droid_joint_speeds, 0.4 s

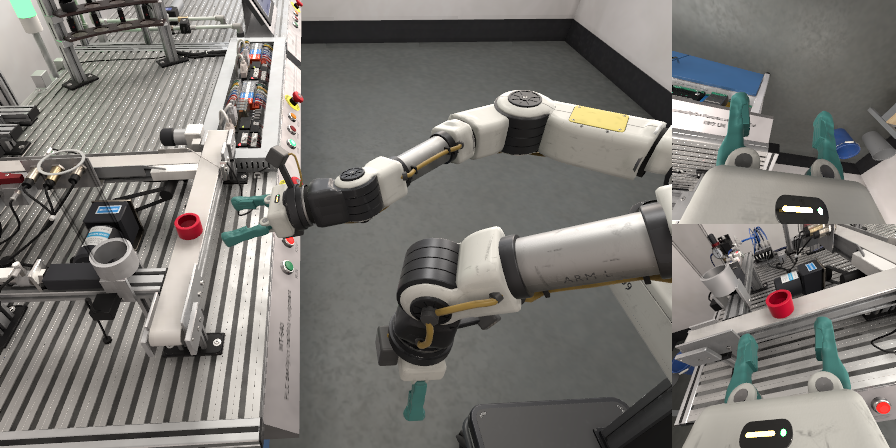R joints 47 93 85 79 17 -37 78, 738 -228 934, 96 -6 -28, -7 -100 -1, 64. L joints -22 39 -2 86 1 55 20, 506 11 880, 0 0 -100, 0 100 0, 72. Torso joints 589. Camera 616 247 1384, -5 -71 -70, -100 6 1

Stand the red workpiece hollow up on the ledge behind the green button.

[-0.24, -0.02, 0.00, -0.39, 0.06, 0.14, -0.05, 0.11, 0.00, 0.00, 0.00, 0.01, 0.00, 0.00, 0.00, 0.00, 0.000]
